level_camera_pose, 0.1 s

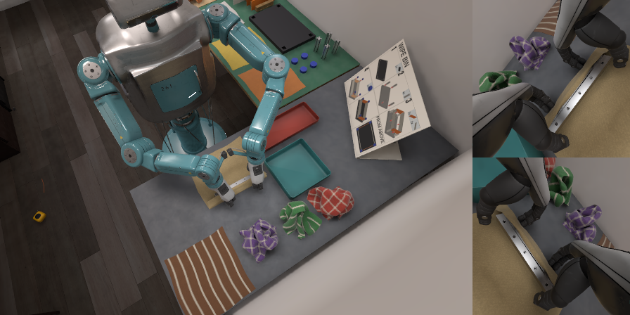R -101 988 329, -24 93 26, 63 36 -69, 60, tips 15 9 124, 21 84 125, 4 84 125. L 21 988 399, -11 93 34, -30 -36 88, 60, tips 15 -9 124, 21 -84 125, 4 -84 125. Base. Camera 1781, -4 90 44, 100 5 0
R475747332476593526563536431060t500500500i500500500m500500500 L505747350489593534470464588060t500500500i500500500m500500500 B500500500

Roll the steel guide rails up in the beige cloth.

R475745332476593526563536431060 L505745350489593534470464588060
